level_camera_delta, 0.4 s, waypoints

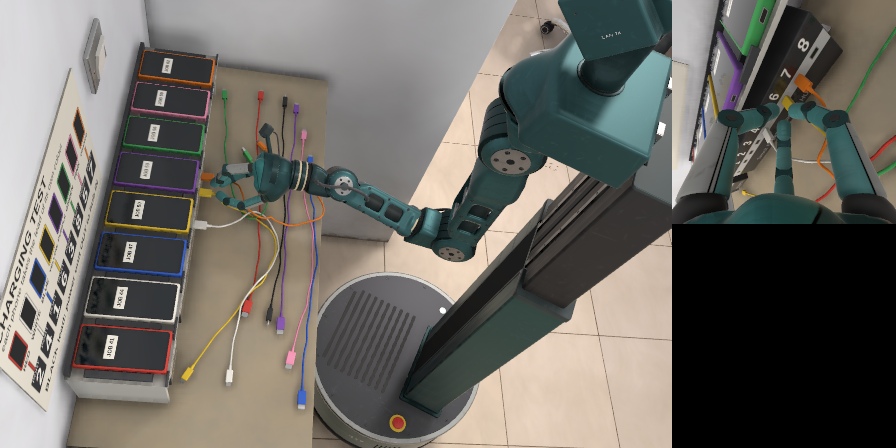R -43 1141 689, -84 54 3, 54 84 -2, 14, tips 0 -15 153, 13 8 152, -13 8 153. Base. Camera 1228, 15 87 47, 99 -17 0

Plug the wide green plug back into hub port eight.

R542488573487547519501t500500500i500500500m500500500 B500500500
